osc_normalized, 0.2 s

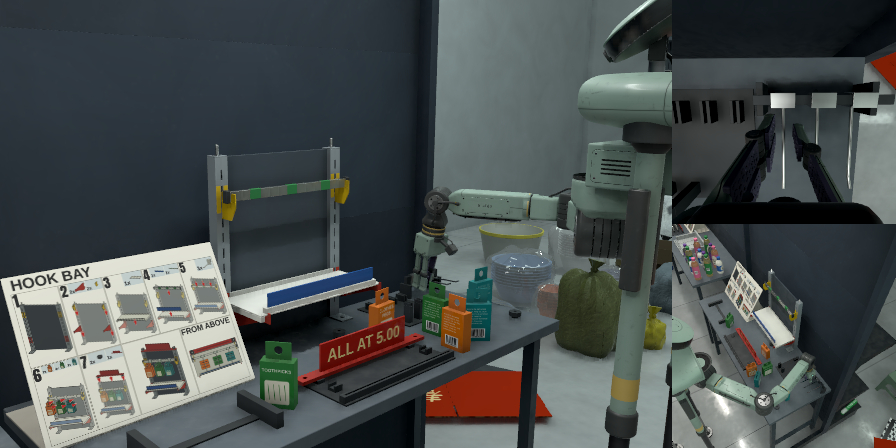R 815 -184 45, 17 0 -98, -1 -100 -1, 22. Base. Camera -335 1269 575, 71 -68 -19, -69 -72 0

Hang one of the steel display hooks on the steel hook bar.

[0.000, 0.000, 0.000, 0.000, 0.000, 0.000, 1.00, 0.000, 0.000, 0.000]
